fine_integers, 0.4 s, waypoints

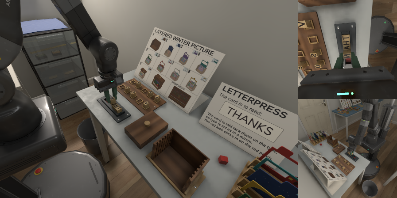R 394 -17 839, 0 0 -100, -99 -13 0, 23. Base. Camera 225 -503 1286, 46 59 -66, 82 -57 6
39407,-1686,83897,23568,-20746,41,2280,0,0,0

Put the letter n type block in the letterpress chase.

39403,-1764,81887,23577,-20761,57,88,9,-5,1
